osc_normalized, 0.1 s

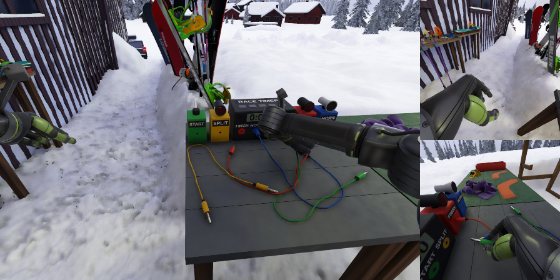R 653 -371 837, 61 -21 -77, -34 -94 -1, 2, tips 15 35 124, 16 59 126, 7 45 62, -10 43 56, -22 41 51. L 588 309 949, 46 -46 -76, -71 -71 0, 17, tips 15 -24 124, 15 -69 126, 6 -43 75, -10 -40 66, -22 -39 60. Base. Camera 111 -9 1219, 84 -10 -54, -11 -99 0

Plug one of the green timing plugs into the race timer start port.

[0.043, 0.060, -0.003, 0.005, -0.005, 0.111, 1.00, 0.000, 0.000, 0.000, 0.000, 0.000, 0.000, 0.000, 0.000, 0.000, 0.000, 0.000, 0.000, 0.000, 0.000, 0.000, 0.000, 0.000, 0.000, 0.000, 0.000, 0.000, 0.63, 0.000, 0.000, 0.000, 0.000, 0.000, 0.000, 0.000, 0.000, 0.000, 0.000, 0.000, 0.000, 0.000, 0.000, 0.000, 0.000, 0.000, 0.000]
